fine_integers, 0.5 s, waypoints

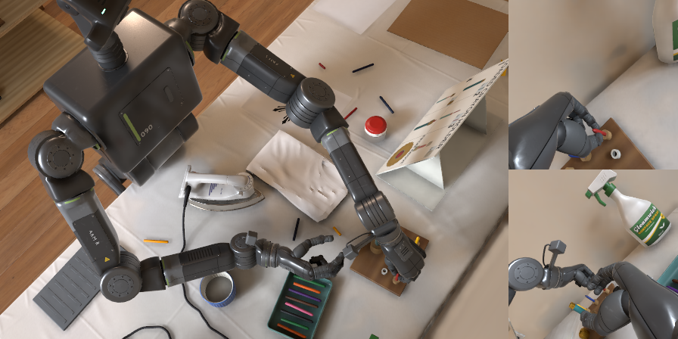R 543 59 119, 40 92 0, 92 -40 -1, 35, tips 15 22 124, 24 72 125, 6 72 125, -10 40 66, -22 39 60. L 692 118 58, 0 0 -100, -100 10 0, 0, tips 15 -36 124, 16 -55 125, 6 -44 71, -10 -40 63, -21 -39 57. Base. Camera 794 -282 1270, -41 29 -86, 75 65 -14
54259,5864,11877,-15079,-9762,-15024,3538,1512,2166,12426,2367,7217,12542,601,7190,12530,-999,4032,6605,-2158,3903,6003,69210,11758,5757,21079,-23285,-8,0,1533,-3614,12427,1632,-5500,12533,624,-4374,7097,-966,-4004,6293,-2092,-3930,5659,0,0,0

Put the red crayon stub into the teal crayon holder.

54252,5867,11885,-15078,-9765,-15026,3551,1520,2079,12433,2373,7173,12549,598,7210,12536,-933,4043,6611,-2110,3977,5966,69199,11709,7257,21077,-23286,-5,57,1597,-4054,12306,1648,-5142,12418,623,-4371,6869,-968,-4108,6153,-2094,-4032,5498,22,-23,0
